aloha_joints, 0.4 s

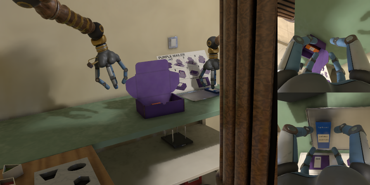R joints 38 71 -92 52 75 -77 -36, 838 -394 904, -1 0 -100, 61 79 0, 99, tips 0 -59 179, 59 0 178, 0 59 178, -59 0 179. L joints 60 94 -109 103 101 -62 -61, 657 308 1048, 0 -24 -97, 16 96 -24, 65, tips 0 42 179, 42 0 179, 0 -42 179, -42 0 178. Torso joints 466. Base. Camera -524 498 1299, 94 -25 -25, -28 -96 -9
[1.051, 1.641, -1.899, 1.806, 1.763, -1.075, -1.071, 0.33, 0.000, 0.042, 0.179, 0.042, 0.000, 0.179, 0.000, -0.042, 0.179, -0.042, 0.000, 0.178, 0.663, 1.233, -1.599, 0.912, 1.315, -1.345, -0.626, 0.51, 0.000, -0.059, 0.179, 0.059, 0.000, 0.178, 0.000, 0.059, 0.178, -0.059, 0.000, 0.179, 0.466, 0.000, 0.000, 0.000]

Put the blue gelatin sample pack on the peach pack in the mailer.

[1.051, 1.642, -1.898, 1.807, 1.764, -1.075, -1.071, 0.33, 0.000, 0.042, 0.179, 0.042, 0.000, 0.179, 0.000, -0.042, 0.179, -0.042, 0.000, 0.178, 0.640, 1.209, -1.608, 0.870, 1.309, -1.312, -0.639, 0.51, 0.000, -0.060, 0.179, 0.059, 0.000, 0.178, 0.000, 0.060, 0.178, -0.060, 0.000, 0.179, 0.465, 0.000, 0.000, 0.000]
